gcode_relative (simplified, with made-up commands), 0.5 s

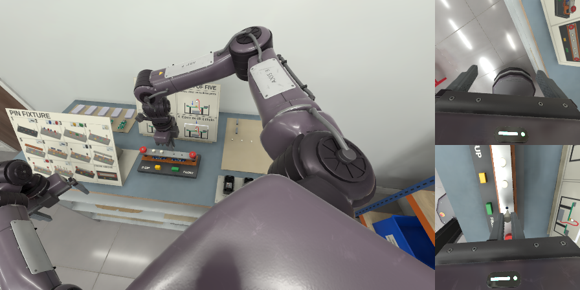R 525 -257 130, 0 0 -100, 55 -84 0, 12. L 621 128 106, 0 0 -100, 0 -100 0, 110. Base. Head -49 52. Camera 106 -59 680, 40 -47 -79, -76 -65 0

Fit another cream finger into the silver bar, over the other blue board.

T1 G91 G1 X-0.6 Y0.8 Z-7.4 A0.0 B0.0 C0.0 S0.0
T2 G91 G1 X0.0 Y0.3 Z0.0
